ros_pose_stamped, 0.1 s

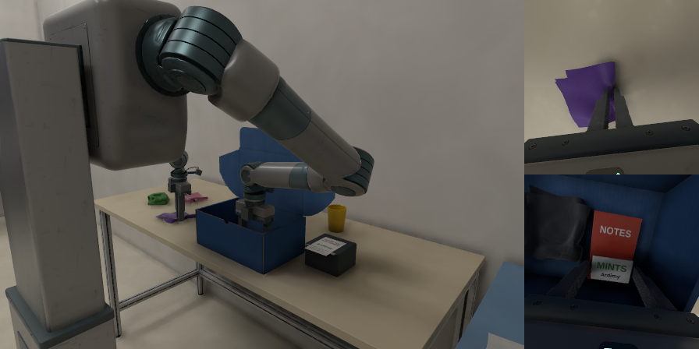R 450 13 31, 0 0 -100, -1 -100 0, 91. L 498 502 14, 1 7 -100, -17 -98 -7, 11. Base. Camera -291 -709 528, 71 66 -23, 68 -73 0
right_pose: {position: {x: 0.4497, y: 0.0126, z: 0.0312}, orientation: {x: -1.000, y: 0.003, z: 0.001, w: 0.001}}
right_gripper: {position: 0.0914}
left_pose: {position: {x: 0.4978, y: 0.5024, z: 0.0138}, orientation: {x: -0.996, y: 0.087, z: -0.003, w: 0.035}}
left_gripper: {position: 0.0109}
base: {forward: 0.0000, left: 0.0000, turn_left: 0.000}

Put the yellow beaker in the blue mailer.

right_pose: {position: {x: 0.4500, y: 0.0128, z: 0.0311}, orientation: {x: -1.000, y: 0.003, z: 0.000, w: 0.001}}
left_pose: {position: {x: 0.4973, y: 0.5031, z: 0.0114}, orientation: {x: -0.996, y: 0.087, z: -0.003, w: 0.035}}
left_gripper: {position: 0.0079}
base: {forward: -0.0002, left: 0.0001, turn_left: 0.000}
